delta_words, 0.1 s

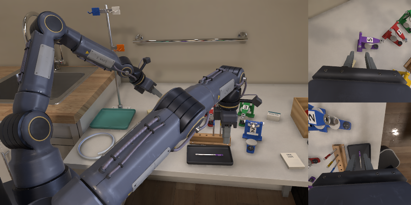R 214 528 745, 0 100 0, -14 0 -99, 24. L -22 498 1080, 54 74 39, 59 0 -81, 34. Camera 615, -3 45 89, 100 7 0

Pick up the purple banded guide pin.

R left 1 down 12 near 1 L right 7 down 9 away 6
